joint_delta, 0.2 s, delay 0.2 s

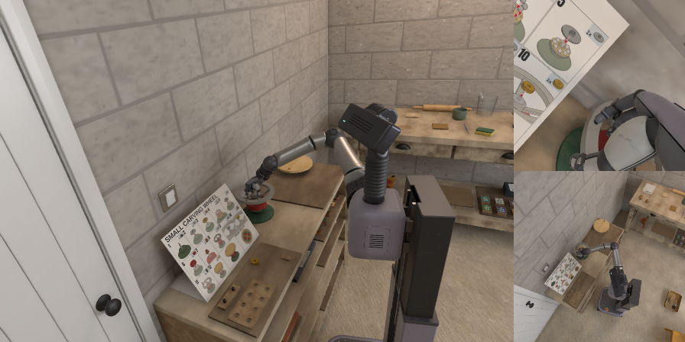R joints 149 58 21 102 -93 -43 61, 544 -305 181, 3 14 -99, 94 -35 -2, 30, tips 13 10 105, 13 69 106, 5 36 63, -8 34 56. Torso joints 783. Base. Camera 179 890 976, 24 -85 -47, -97 -21 -11

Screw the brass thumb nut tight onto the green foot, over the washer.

R420373551625344491801501t500499500i500501500m500500499r500500500 T501 B500500500
